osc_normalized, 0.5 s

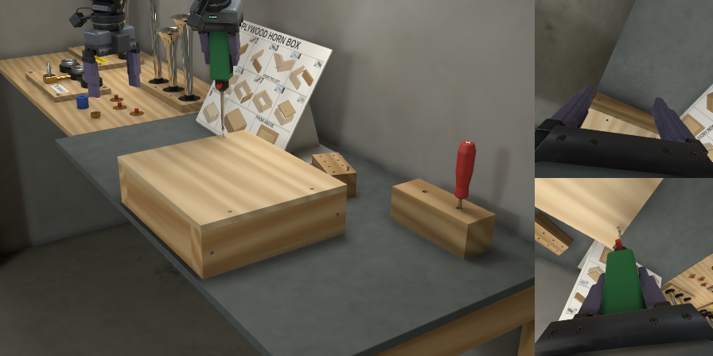R 468 45 275, 25 22 -94, -65 76 1, 46. L 292 194 212, 0 0 -100, 98 18 0, 94. Base. Camera -329 -1126 612, 57 72 -40, 79 -62 0

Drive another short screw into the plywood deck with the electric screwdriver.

[0.009, -0.003, -0.006, 0.000, 0.000, 0.000, 0.22, 0.000, 0.000, 0.000, 0.000, 0.000, 0.000, -1.00, 0.000, 0.000, 0.000]
